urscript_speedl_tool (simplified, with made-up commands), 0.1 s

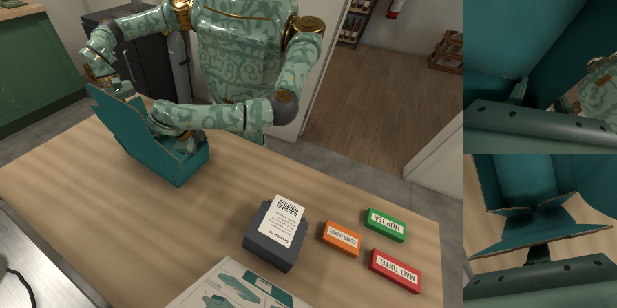R -350 476 582, 22 94 -28, -58 -10 -81, 0. L -88 512 497, 33 87 38, 11 -43 90, 47. Base. Camera 550, 2 74 67, 100 -2 0

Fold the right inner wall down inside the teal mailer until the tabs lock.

right: speedl(in_tool([0.120, 0.009, -0.055, -0.04, -0.54, -0.06]), a=5)
right: rq_move(254)
left: speedl(in_tool([0.000, 0.000, 0.000, 0.00, 0.00, 0.00]), a=5)
left: rq_move(149)
set_base([0.000, 0.000, 0.00])
